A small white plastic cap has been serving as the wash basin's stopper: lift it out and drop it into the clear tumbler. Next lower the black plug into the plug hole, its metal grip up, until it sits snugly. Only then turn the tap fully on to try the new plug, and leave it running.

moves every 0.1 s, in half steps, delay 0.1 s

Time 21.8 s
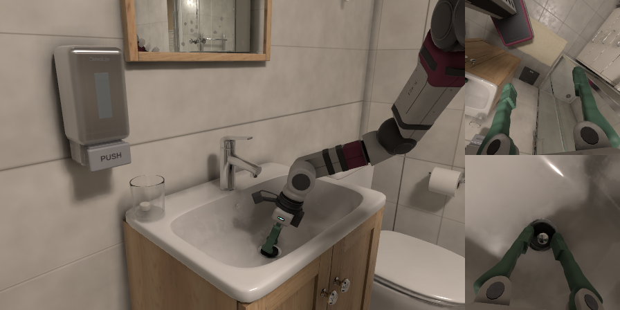C516 R525622448469594513539500592032e595542436 L545511269500600500499500400100e589437233

R504472499501500501508
R507454496
R509438495501502501500
R507424487504508504500
R505412482508514509500
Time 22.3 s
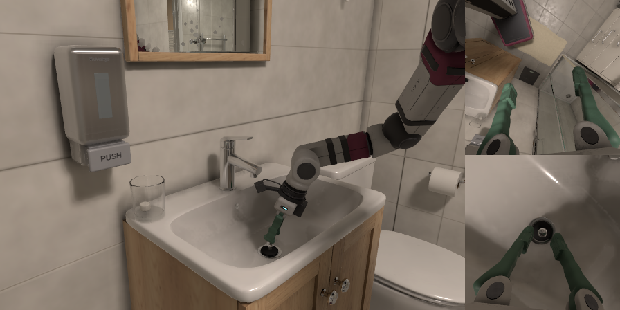C516 R527610447467593515540499592035e602538442 L545511269500600500499500400100e589437233

R500406486510516510500
R497404494508516509500
R494402503507516510500
R493402510507516510500
R490404515505514509500
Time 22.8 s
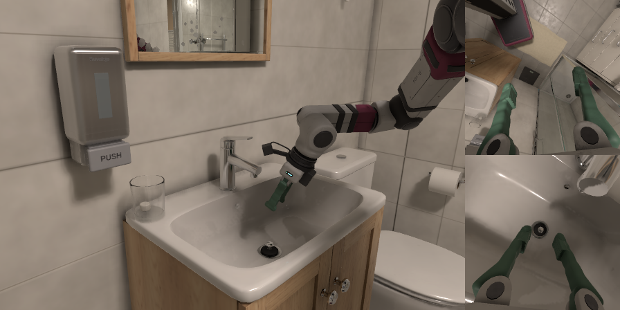C516 R527583445461588527553497585040e603525453 L545511269500600500499500400100e589437233

R488404520504514507500
R484404524504514507500
R480406528504512507500
R474412533503512506500
R468420539503514506500
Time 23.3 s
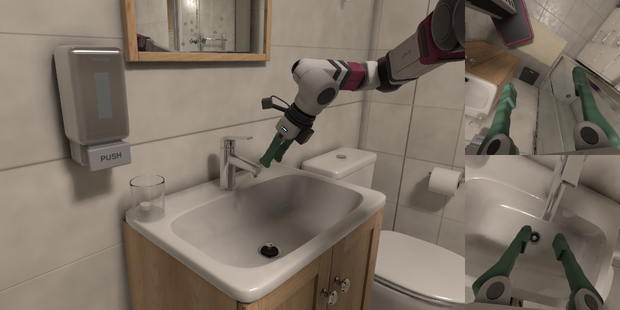C516 R522557451459584536563498577040e594501464 L545511269500600500499500400100e589437233

R464438540503512506500
R464458538501510504500
R471476528
R483490517501504501500
R491496508
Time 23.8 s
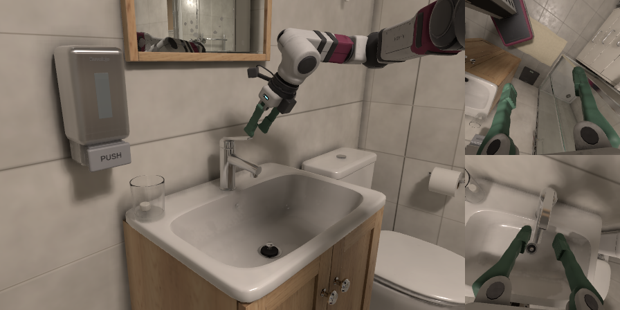C516 R514544460460582540570500571040e589495465 L545511269500600500499500400100e589437233

R493498504
R497498503
R499498501
hold
hold
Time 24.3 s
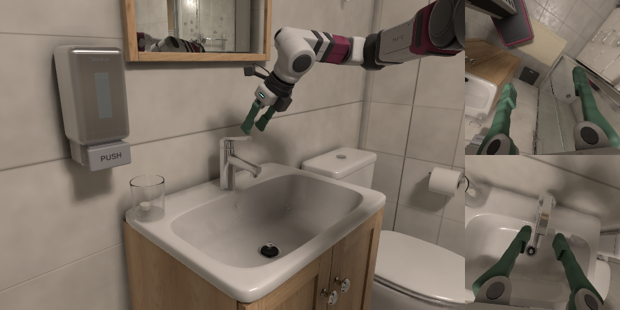C516 R512544461460582541571500571040e588496465 L545511269500600500499500400100e589437233

R494510506
R490522513
R484532515
R481538518
R486532517
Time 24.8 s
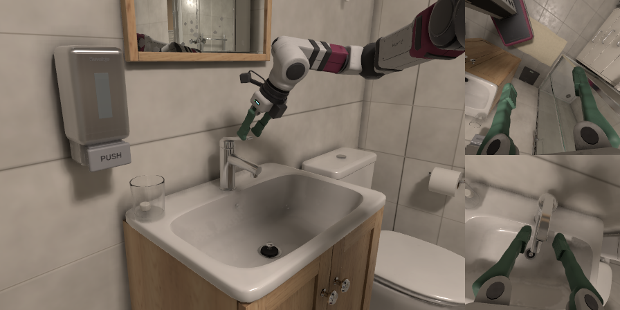C516 R509550464460582541571500571040e587504463 L545511269500600500499500400100e589437233

R491522511
R496512504
hold
hold
R500498500500500500460
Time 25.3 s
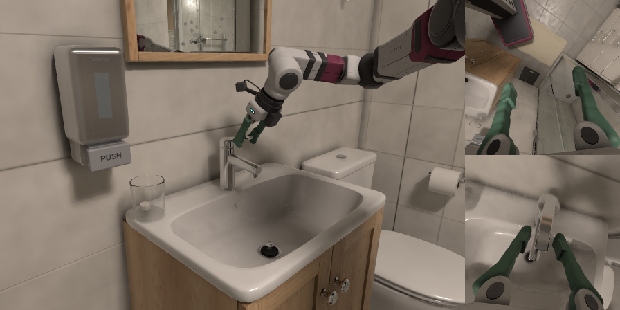C516 R508554465460582541571500571040e587507462 L545511269500600500499500400100e589437233

hold
R500500503
hold
R500500500
hold
hold
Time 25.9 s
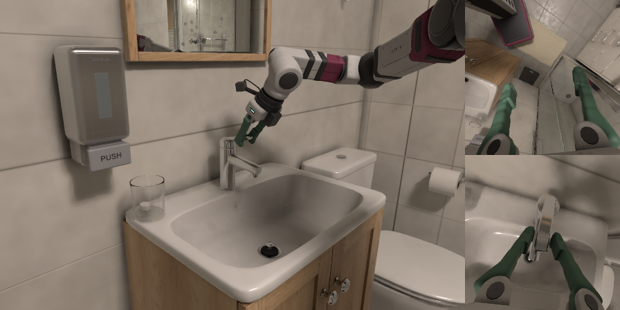C516 R508554466460582541571500571022e587507462 L545511269500600500499500400100e589437233

hold
hold
hold
R500496500496502496500
R499492501489502491500
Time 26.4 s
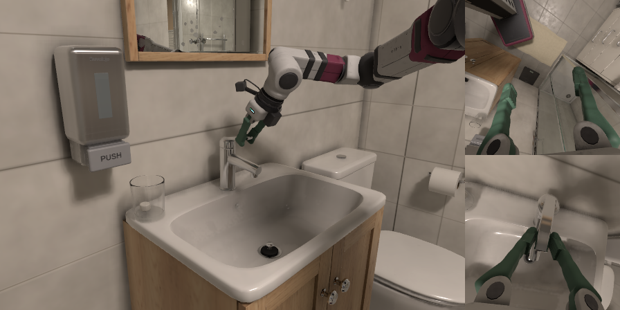C516 R508553466460582540571500571021e586507462 L545511269500600500499500400100e589437233

R497486503485500487500
R496484504482500481500
R494482506481500480500
R493484507481500483500
R493486507483502486500
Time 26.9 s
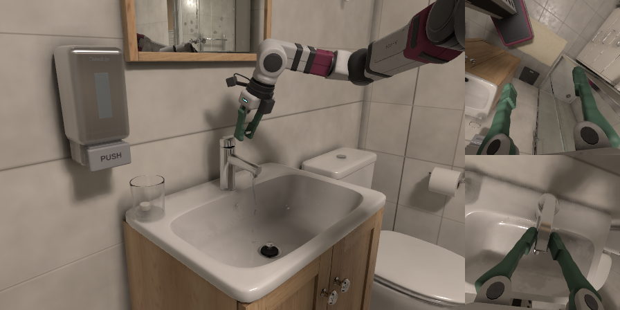C516 R507550467476594525571500571021e578504461 L545511269500600500499500400100e589437233

R494488506486502486500
R494490506489500488500
R496492504492500491500
R497496503496500496500
hold
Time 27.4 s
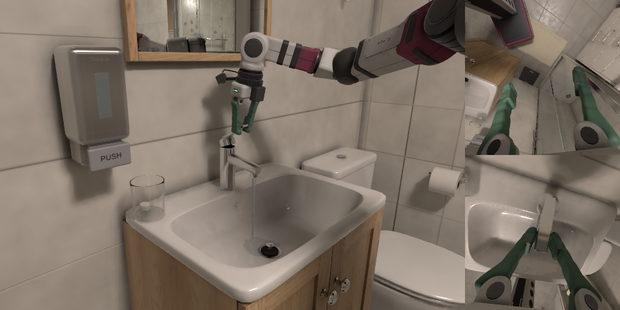C516 R506547468488598513571500570021e571504459 L545511269500600500499500400100e589437233

hold
hold
R497496503501500501519
hold
hold
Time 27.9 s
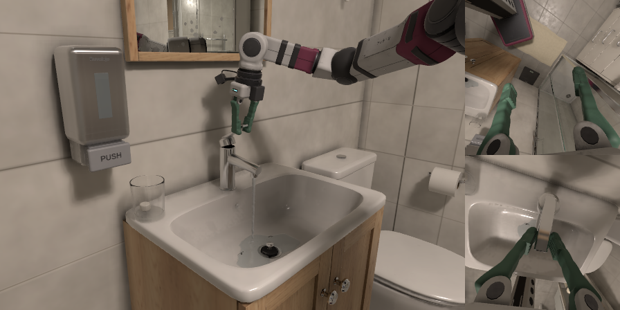C516 R506547468488598512571500570021e571504459 L545511269500600500499500400100e589437233

hold
hold
hold
hold
hold
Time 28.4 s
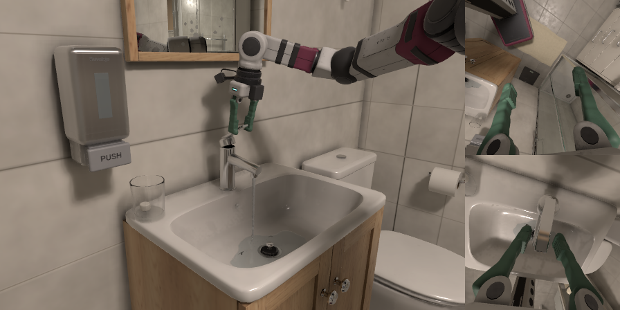C516 R505547468487598513571500571040e571504459 L545511269500600500499500400100e589437233

R503494500
R503482497
R507464493
R514446486
R526436472
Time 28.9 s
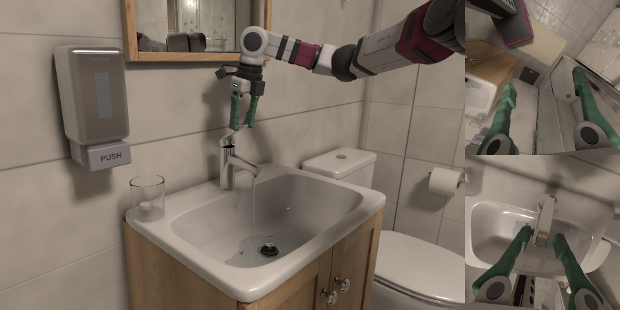C516 R506541467487598513571500570040e572499461 L545511269500600500499500400100e589437233

R539432460
R545434454
R543444456
R533458465
R522470476
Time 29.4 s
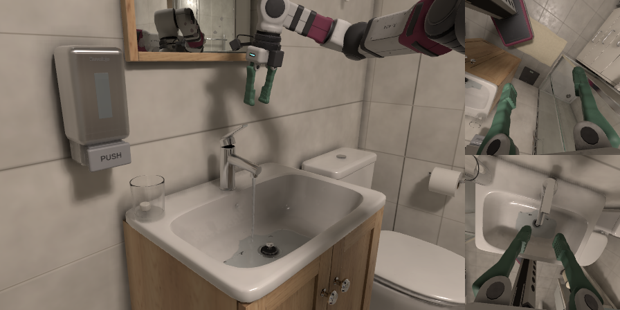C516 R517524456487598514571500570040e579486464 L546511269500600500499500400100e589437233

R513482488
R504494496
hold
R500500500
hold
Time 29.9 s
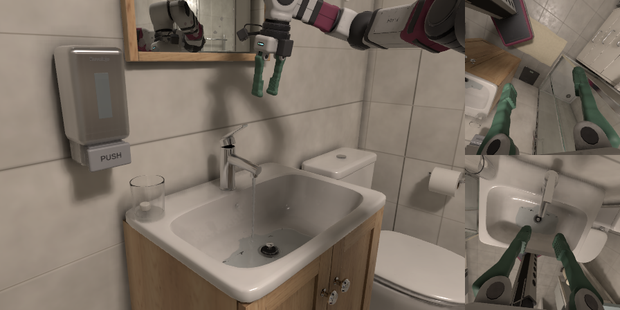C516 R519521454487598513571500570040e580483465 L545511269500600500499500400100e589437233

hold
hold
hold
hold
hold
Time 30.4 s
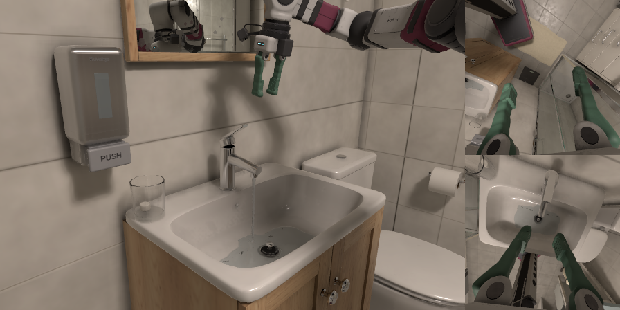C516 R519521454487598513571500570040e580483465 L545511269500600500499500400100e589437233

hold
hold
hold
hold
hold
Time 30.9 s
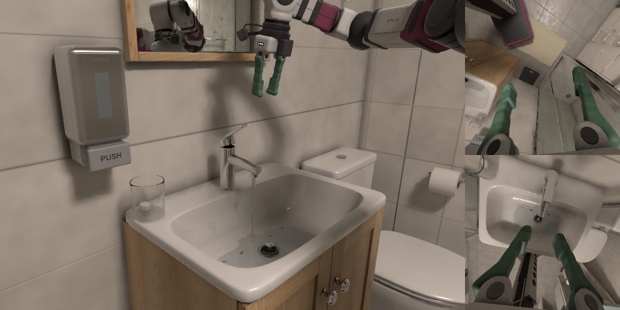C516 R519521454487598513571500570040e580483465 L545511269500600500499500400100e589437233

hold
hold
hold
hold
hold
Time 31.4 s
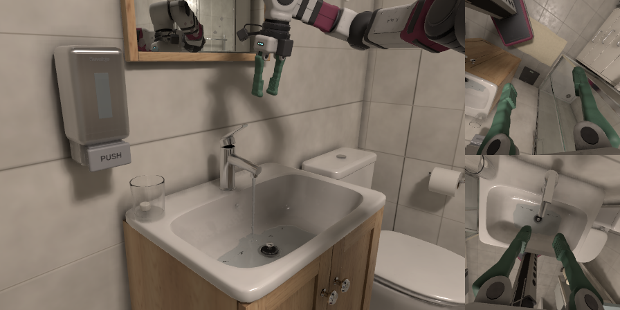C516 R519521454487598513571500570040e580483465 L545511269500600500499500400100e589437233

done
